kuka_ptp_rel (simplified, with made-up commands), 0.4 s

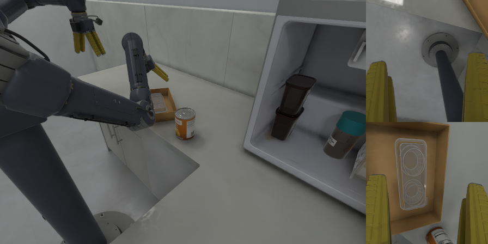R joints 44 -9 -45 95 118 159 102, 607 83 138, 40 -3 -92, 76 -55 35, 110. L joints 110 63 -99 136 -113 109 -121, 392 301 295, 0 0 -100, 36 -93 0, 110. Camera 76 -684 553, 56 58 -59, 72 -69 0

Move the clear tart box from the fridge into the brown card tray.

END
